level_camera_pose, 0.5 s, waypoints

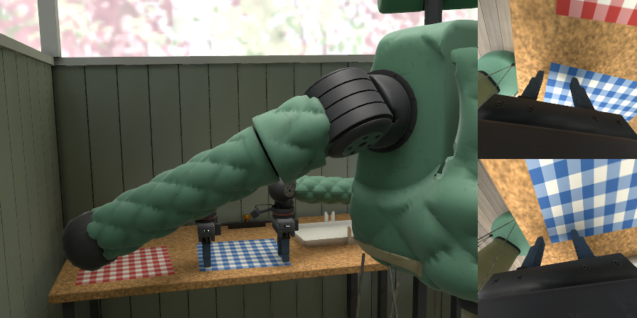R 124 480 1395, 0 100 1, -13 -1 99, 52. L -109 480 1367, 0 100 1, -13 -1 99, 52. Base. Camera 510, 0 13 99, 100 3 0
R531620599500600501487499599052 L473620592500600501487499599052 B500500500

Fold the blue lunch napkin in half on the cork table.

R531624600500600501489499599052 L472624592500600501488499599052
